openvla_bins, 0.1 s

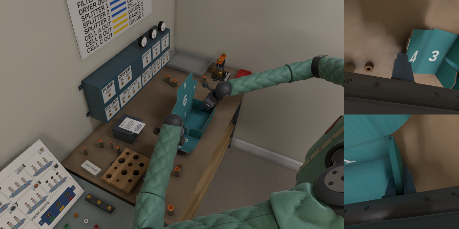R 163 -40 1515, -50 42 75, 46 -61 65, 9. L 19 164 1267, 7 60 80, 44 -74 51, 0. Camera 1034, 1 -73 -69

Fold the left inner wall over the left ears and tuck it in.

128 128 128 128 128 128 17 128 128 128 128 128 128 1
